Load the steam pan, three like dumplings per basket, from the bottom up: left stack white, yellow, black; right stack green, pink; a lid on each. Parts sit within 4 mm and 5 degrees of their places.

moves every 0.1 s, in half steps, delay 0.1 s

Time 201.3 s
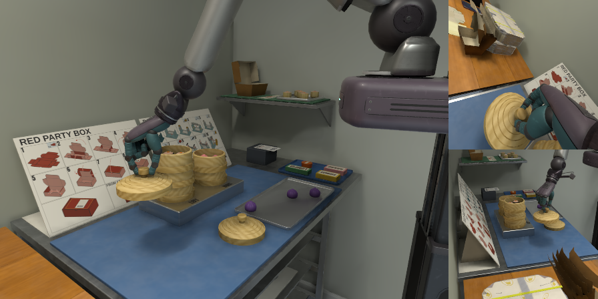C516 R449557430500600500400500503011t515528624i515563625m507545563r490542556l478542551e515427434

R519446627499516499500
R520462635499516499500
R520474638500516500500
R521484640500516500500
R521490640500516500500
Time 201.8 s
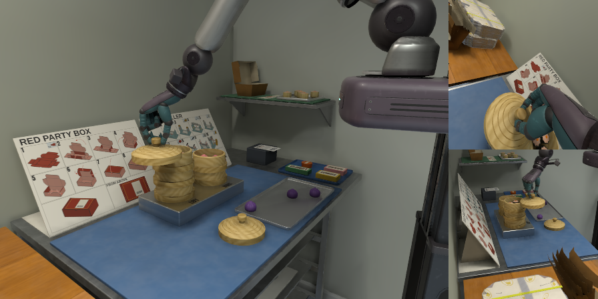C516 R452546455500600500401500515011t515528624i515563625m507545563r490542556l478542551e527421449

R521494640500516500500
R519500633500514500500
R516510607501510501500
R513518576501506501500
R509516542
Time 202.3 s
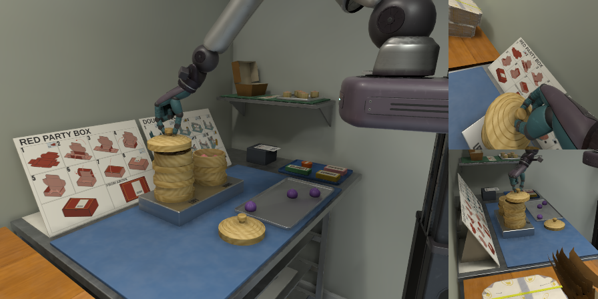C516 R456546484500600500403500525011t515528624i515563625m507545563r490542556l478542551e537427468

hold
hold
hold
hold
hold
hold
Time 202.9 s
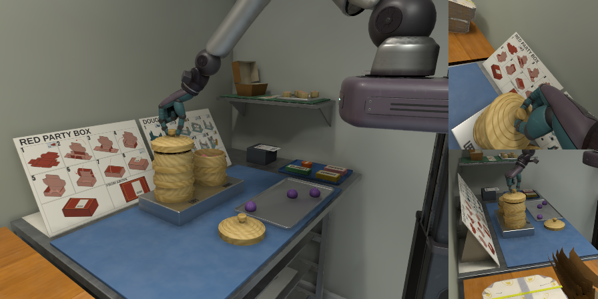C516 R456548488500600500403500526011t515528624i515563625m507545563r490542556l478542551e538428469

R500498497
hold
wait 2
R504504499
R506510500
R506516500
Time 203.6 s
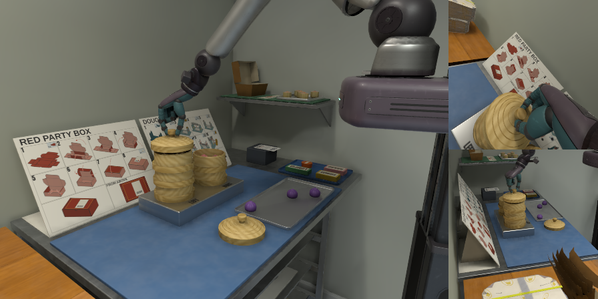C516 R456549488500600500403500526011t515528624i515563625m507545563r490542556l478542551e538428469

R506520500
R503518500
R501516499
hold
hold
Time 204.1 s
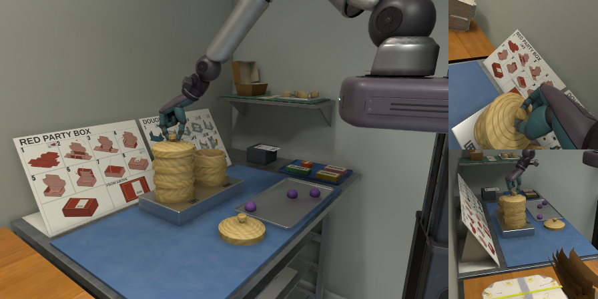C516 R456552488500600500403500526011t515528624i515563625m507545563r490542556l478542551e536431470

hold
Rt500511497i501490497
R503498497t500504499i500497499
R503496497t500499500i500501500
R504492499t500497500i500503500
R503476500t500495500i500504500
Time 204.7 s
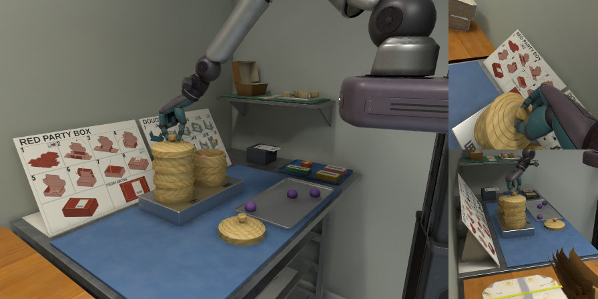C516 R456552488500600500403500526014t515527624i515565625m507545563r490542556l478542551e536431470

R506456497t500492500i500509500m500499505r500500503l501498504
R525442483t500495500i500507500m500498507r500499504l500499503
R549442464t500498500i500504500m499498507r500498507l501498505
R578468445m499500506r500500504l500499503
R595502433m500500504r500500503l500500503
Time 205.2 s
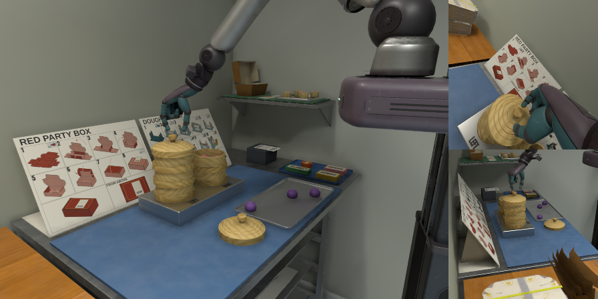C516 R462543484500600500403499526023t515520624i515573625m506543571r490541562l478540556e542421466

R605532426r500500502l500500502
R606548424m500500502r500500502
R606556424r500500502l501500501
R605562426l501500501
R602568426r500499501
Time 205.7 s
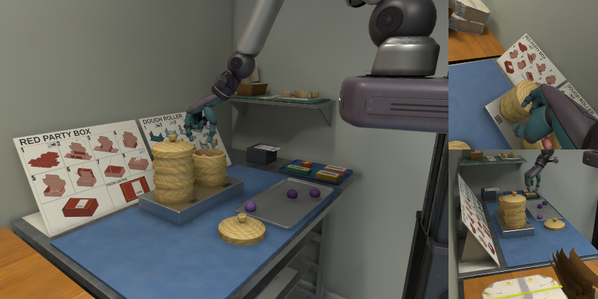C516 R483552468500600500403499526023t515520624i515574625m506543574r490541565l479540558e542418462

R599574429l500499501
R595582433
R588590438
R578602445
R568612452
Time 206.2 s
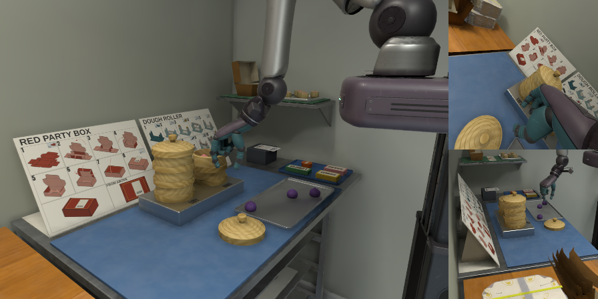C516 R502569455500600500403500526023t515520624i515574625m506543574r490540566l478539559e532432467

R553622462
R540626472
R525618483
R514602491e479618519
R507576496e492588514
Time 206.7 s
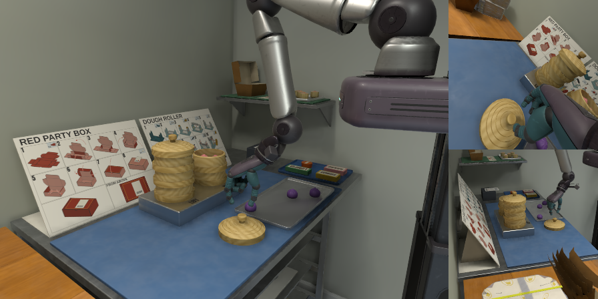C516 R509592450500600500403500526023t515520624i515574625m506543574r490540566l478539559e523456473

R504554499
R501532499
hold
hold
hold
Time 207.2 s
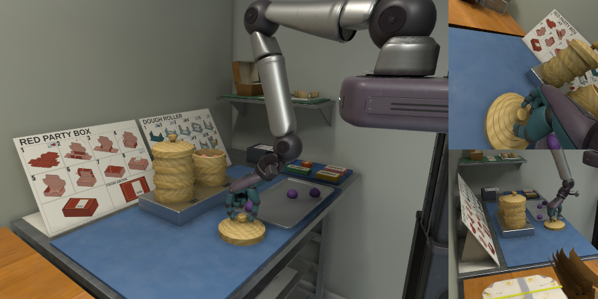C516 R510601449500600500403500526023t515520624i515574625m506543574r490540566l478539559e522468475

hold
Rt500512500i500488500
hold
Rt500511500i500488500
Rt501501499i501497499
Rt501506498i501492497m500500497r500500498l501501498
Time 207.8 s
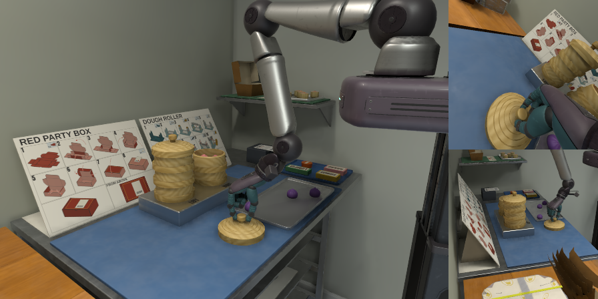C516 R510601450500600500403500526011t514528625i515565627m506543574r490540566l478539559e522468475

R503500500t501512496i502488495r500500497
Rt501513496m500500497r500500497l501501497
Rt501515496i502487496m500500497r500500497
Rm500500497r500500497l501500498
Rm500500497r500500497l500500498
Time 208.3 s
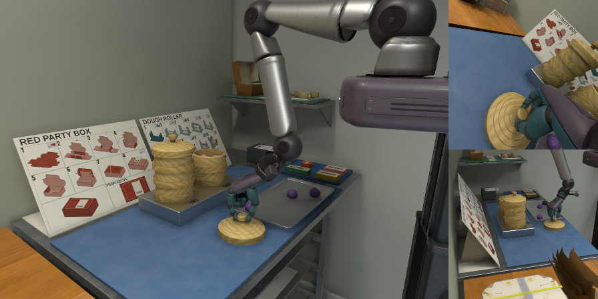C516 R510601450500600500403500526010t515529624i515564625m506543569r490540562l479540556e522468475

Ri502486496m500500497r500500497l500500498
hold
R501496499m500500497r500501497l500501498
R501484499
R501466501
R499436504500502500500m500501498r500501499l500501499
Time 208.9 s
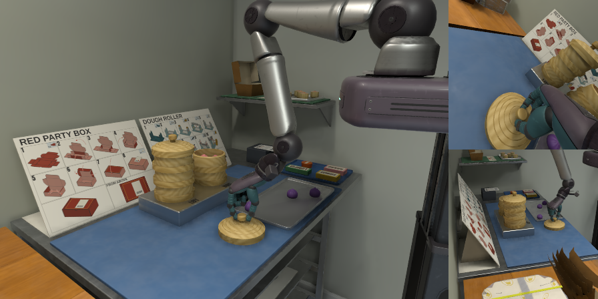C516 R510600449500600500403500526010t515529624i515564625m507544565r490541557l478541552e522468475

R497406511500506500500
R493382521500510500500
R488370538500514500500m500501499r500501499l500500499
R481372560500516500500
R473384580500518500500
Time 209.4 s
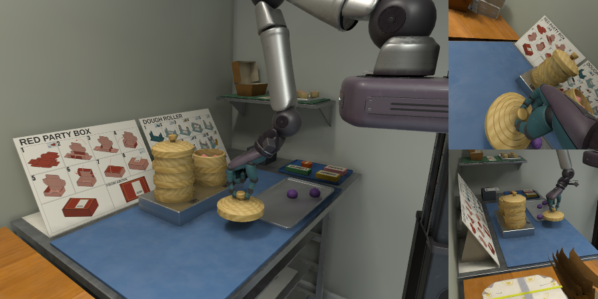C516 R508582453500600500405500531011t515529624i515564625m507545563r490542556l478542551e526447472

R465402600499518499500
R458422615500518500500
R454442628500518500500
R453458635500518500500
R453468638500518500500
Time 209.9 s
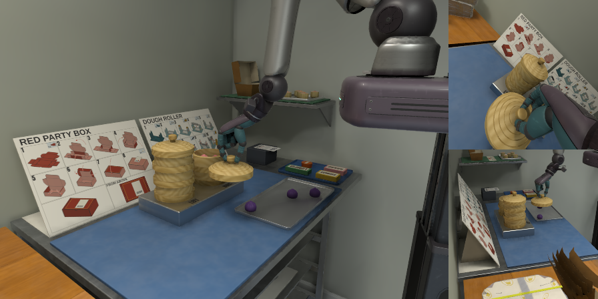C516 R501563473500600500409500542011t515529624i515564625m507545562r490542556l478542551e540425468

R452476640500518500500
R452480640501516501500
R452484640501516501500
R450490638501516501500
R453496632500516500500
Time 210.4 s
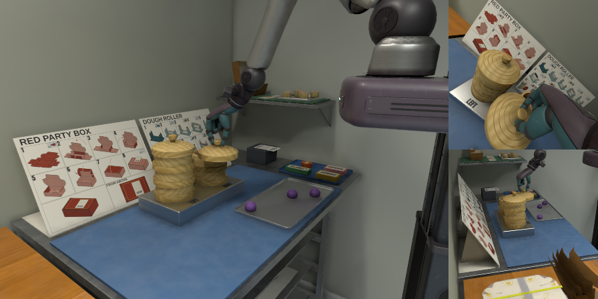C516 R491558501500600500415500553011t515529624i515564625m507545562r490542556l478542551e547426474

R462506608
R473514580
R485514544501504501500
hold
hold
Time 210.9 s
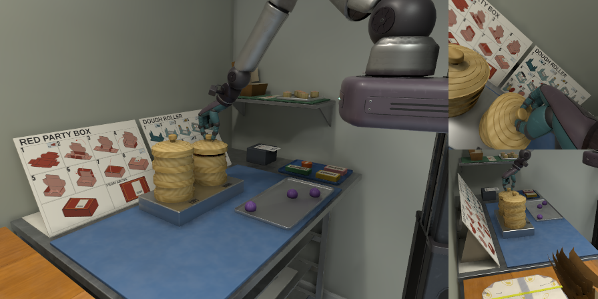C516 R483560522501600499419501559011t515529624i515564625m507545562r490542556l478542551e548435481

hold
hold
R504502496
R506508497
R506514494
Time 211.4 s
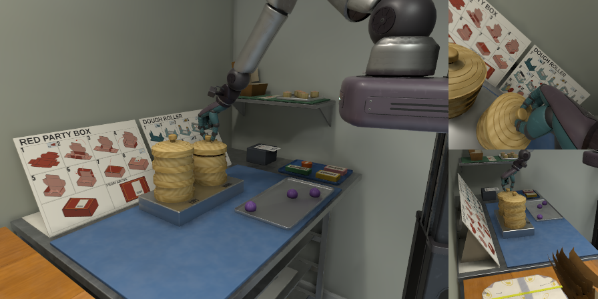C516 R483561523500600500420500559011t515529624i515564625m507545562r490542556l478542551e547435481

R504518496
R503518497
R501514499
R501508499
hold
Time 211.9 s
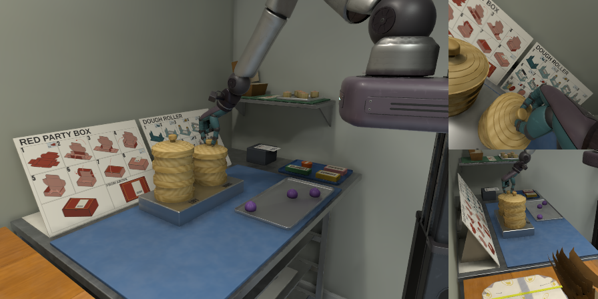C516 R483564523500600500420500559011t515529624i515564625m507545562r490542556l478542551e546438482

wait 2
Rt501507498i501493498
R501496499t500499500i500499500
Rt500498500i500502500
R501490499t500496500i500504500
R501472499t500490500i500511500m500500502r500499502l500499501
R506450494t500483500i500518500m500499506r500498506l501498505
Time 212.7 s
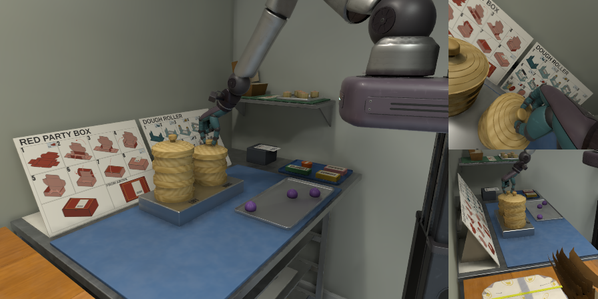C516 R483564523500600500420500559017t515525624i515568625m507545562r490542556l478542551e546438482

R522428474r500499505l501499504
R546420450m500500506l501498504
R569428425m500500505r500500502l500499504
R582446412m500499505l500500504
R578466416r500500502
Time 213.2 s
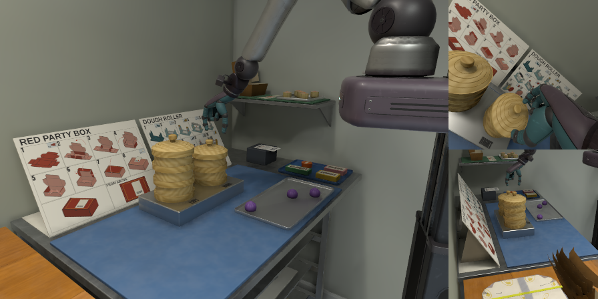C516 R492549513500600500420500559040t515509624i515584625m507544572r490541562l478539558e553422474

R561480434r500500502
R537490458r500500502
Rr500500502
hold
hold
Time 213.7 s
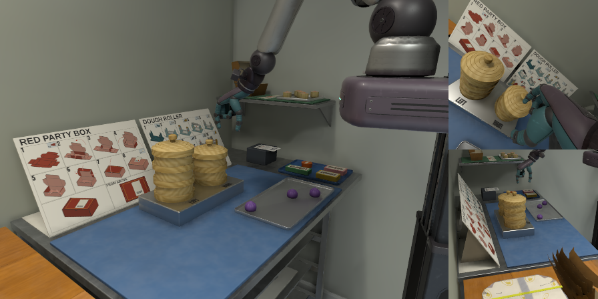C516 R500547504500600500420500560040t515509624i515584625m507543574r490541565l478540559e556416470

hold
hold
hold
hold
hold
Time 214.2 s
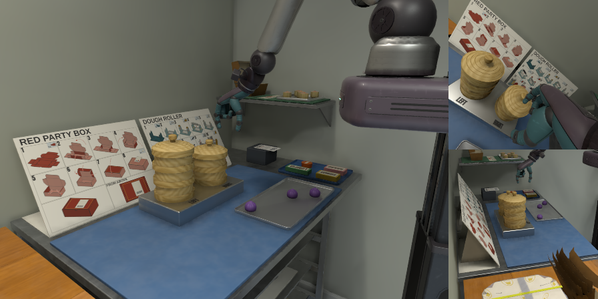C516 R500547504500600500420500559040t515509624i515584625m507543574r490541565l478540559e556416470

hold
hold
hold
hold
hold
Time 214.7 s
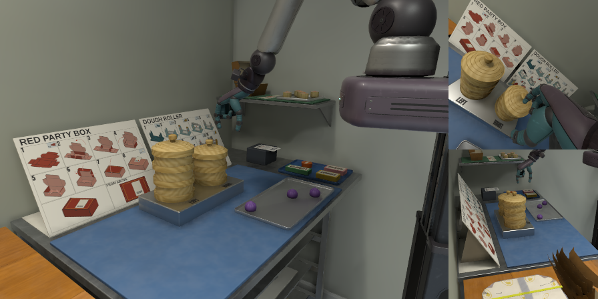C516 R500547504500600500420500559040t515509624i515584625m507543574r490541565l478540559e556416470

done
